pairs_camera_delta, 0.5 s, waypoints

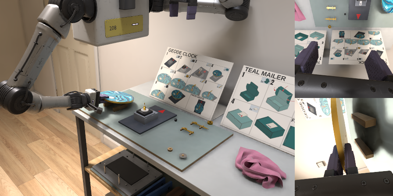R -212 1 1404, 73 -9 68, -15 94 30, 8. L 140 -336 1133, -3 93 37, -56 -33 76, 94. Base. Camera 670, 1 -91 -42

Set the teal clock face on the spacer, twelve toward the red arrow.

R: position x=+44 y=-31 z=-52 rotation rx=+2.5 ry=+21.5 rz=+5.0 grip=-8 | L: position x=+0 y=+0 z=+0 | base forward=+0 left=+0 turn_left=+0.0
